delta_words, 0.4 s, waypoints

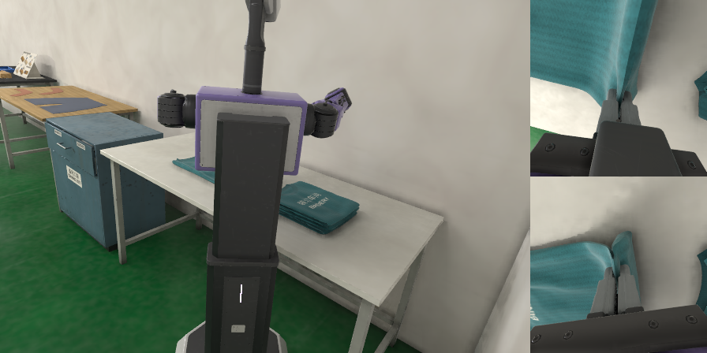R 76 603 1610, -10 99 9, 77 14 -62, 8. L -44 602 1465, -11 99 8, 77 14 -62, 8. Base. Camera 696, 3 38 92, 100 -9 0

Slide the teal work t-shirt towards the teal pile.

R right 46 down 22 near 39 tipaway 0 close 2 L right 47 down 22 near 40 tipaway 0 close 1 B500500500
